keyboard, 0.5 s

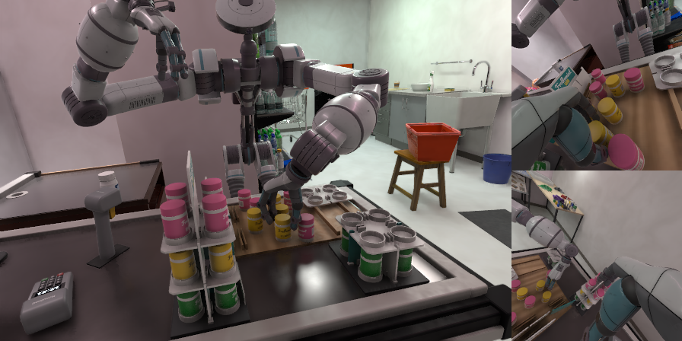R -224 -19 799, 0 100 0, 59 0 -81, 119, tips 21 -14 152, 30 130 154, 6 130 155. L 49 399 740, -1 100 1, 73 1 -68, 53, tips 21 -21 153, 29 -94 155, 6 -95 154. Camera 469, -2 31 95, 100 7 0

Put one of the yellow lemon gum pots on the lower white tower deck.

L> x28 thumb 0 -4 0 index 1 6 0 middle 0 10 0
